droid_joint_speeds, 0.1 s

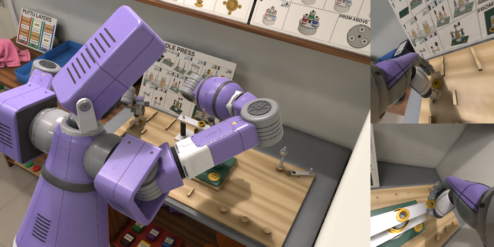R joints 129 41 -111 117 67 -94 121, 490 -180 231, 0 1 -100, 70 -72 -1, 22, tips 14 28 124, 24 65 125, 7 66 125, -10 42 57. L joints 98 47 -105 96 37 -64 95, 560 236 49, 0 0 -100, -91 -41 0, 54, tips 15 -12 125, 23 -81 126, 7 -81 126, -10 -41 66. Torso joints 472. Base. Camera -414 -585 1100, 65 39 -65, 52 -85 1

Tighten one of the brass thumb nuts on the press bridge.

[0.20, -0.68, -0.36, -1.01, 1.24, -0.40, 1.52, 0.92, 0.000, 0.000, 0.000, 0.000, 0.000, 0.000, 0.000, 0.000, 0.000, 0.000, 0.000, 0.000, 0.03, 0.02, 0.01, 0.04, 0.01, -0.02, -0.01, 0.44, 0.000, 0.000, 0.000, 0.000, 0.000, 0.000, 0.000, 0.000, 0.000, 0.000, 0.000, 0.000, -0.008, 0.000, 0.000, 0.00]
